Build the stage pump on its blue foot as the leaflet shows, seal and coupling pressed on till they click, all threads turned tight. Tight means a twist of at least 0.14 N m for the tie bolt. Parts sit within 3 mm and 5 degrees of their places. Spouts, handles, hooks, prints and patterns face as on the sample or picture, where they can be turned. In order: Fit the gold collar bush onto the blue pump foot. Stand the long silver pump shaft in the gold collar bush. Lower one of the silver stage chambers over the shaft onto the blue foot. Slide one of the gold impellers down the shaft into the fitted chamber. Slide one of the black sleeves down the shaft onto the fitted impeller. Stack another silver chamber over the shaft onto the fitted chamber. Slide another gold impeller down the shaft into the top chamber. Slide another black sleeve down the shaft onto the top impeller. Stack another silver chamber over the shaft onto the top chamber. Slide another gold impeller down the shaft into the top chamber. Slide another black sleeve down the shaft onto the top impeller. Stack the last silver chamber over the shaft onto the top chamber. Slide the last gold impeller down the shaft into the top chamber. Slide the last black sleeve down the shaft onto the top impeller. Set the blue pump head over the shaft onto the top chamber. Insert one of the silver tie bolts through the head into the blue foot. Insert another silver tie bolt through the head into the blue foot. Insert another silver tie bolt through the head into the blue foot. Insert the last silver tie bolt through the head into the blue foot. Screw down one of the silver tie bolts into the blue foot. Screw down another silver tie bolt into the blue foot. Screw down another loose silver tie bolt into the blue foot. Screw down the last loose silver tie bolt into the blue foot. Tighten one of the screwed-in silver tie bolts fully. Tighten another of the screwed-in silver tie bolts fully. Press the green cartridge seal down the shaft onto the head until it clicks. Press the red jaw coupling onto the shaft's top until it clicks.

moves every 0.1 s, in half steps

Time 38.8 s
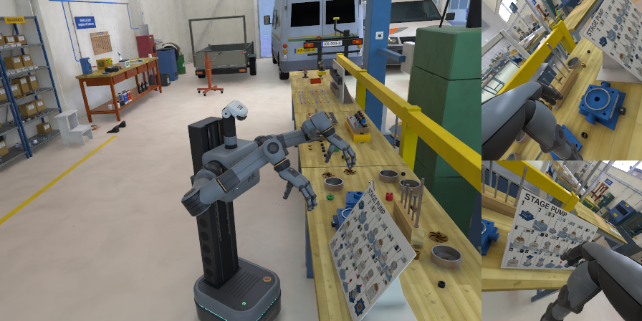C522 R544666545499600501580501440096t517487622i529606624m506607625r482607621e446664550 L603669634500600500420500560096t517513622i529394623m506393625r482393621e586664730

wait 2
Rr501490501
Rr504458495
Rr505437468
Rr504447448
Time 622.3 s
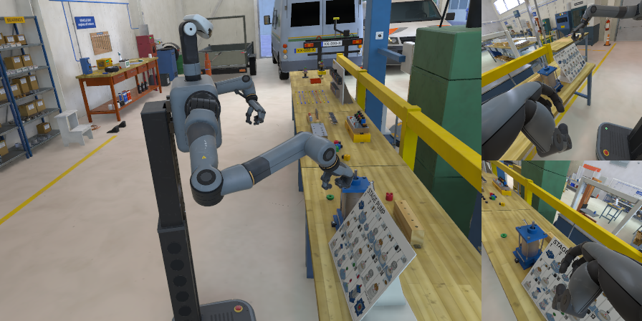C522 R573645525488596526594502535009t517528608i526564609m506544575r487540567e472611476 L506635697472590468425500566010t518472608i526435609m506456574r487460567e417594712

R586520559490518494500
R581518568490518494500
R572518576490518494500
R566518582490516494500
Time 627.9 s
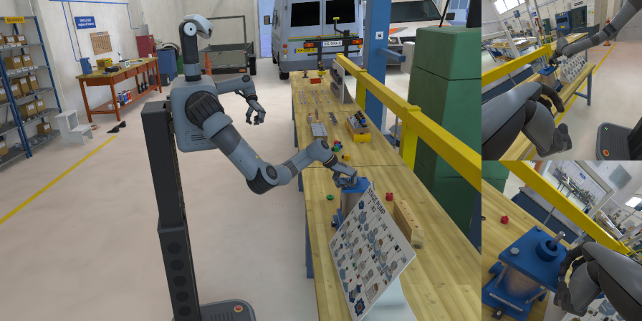C522 R599679587506600498598493480001t517533607i525557609m506544573r487540565e510631525 L506635697472590468425500566010t518472608i526435609m506456574r487460567e417594712

R497500501500580500500t503519489m500500497r500500497e512502583
R497500501500596500500t503520489i498481487m500500497r500500497
R496500502500600500500t502515493i499485491r500500498
R496500502500600500500t501505498i500495498m500500501r500500501
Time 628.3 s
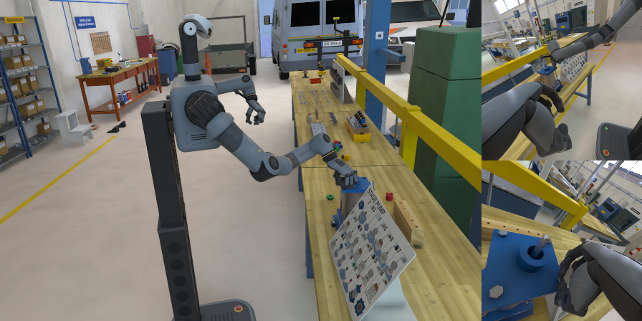C522 R598679587504600495562494422000t516534607i525557609m506544570r487540562e513630545 L506635697472590468425500566010t518472608i526435609m506456574r487460567e417594712

R496500502499592502500t500499500i500501500
R495498504497560501500t501498500e527452573
R497498505498518499500t501497500i500502500
R501498498500462500500t500496500i500502499e497524445
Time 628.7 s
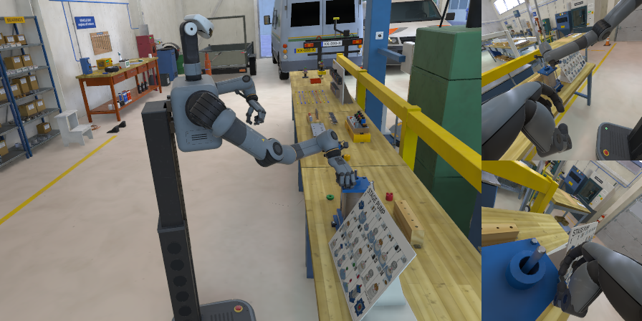C522 R598678588502600493535493407004t517531607i525559610m506544572r487540564e518622560 L506635698472590468425500566010t518472608i526435609m506456574r487460567e417594712

R502498497500418500500t500495500i501506499
R499500495500398500500t500497500m500500502r500500502
R500500496500394500500t501504500i500496500m500500503r500500503
R505502496500394500500t500505500i499495500
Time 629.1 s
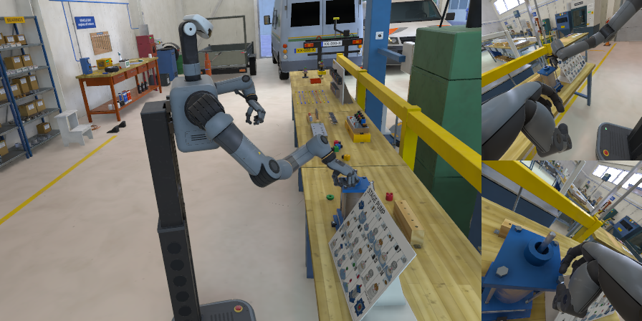C522 R598678587505600496589493455006t517530607i525561609m506544574r487540566e513630536 L506635697472590468425500566010t518472608i526435609m506456574r487460567e417594712

R507502500502404501500
R504500500503442499500t500503500i500496500
R503500499501482498500t500499500
R502500501500502500500t501506497i499492496m500500499r500500499
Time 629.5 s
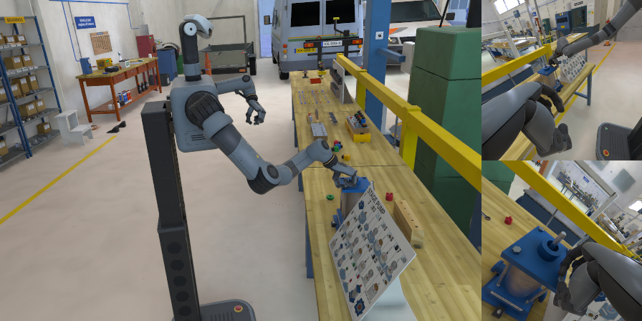C522 R599679587507600498599493488002t517532608i525557609m506544575r487540567e511630523 L506635697472590468425500566010t518472608i526435609m506456574r487460567e417594712

R500500500500514500500t502515492i499486490m500500497r500500497
R498500499502546501500t504521488i499481485e505504542
R498500499502580501500t504520489i499482486m500500497r500500497
R497500501500596500500t504521489i499480486m500500497r500500497
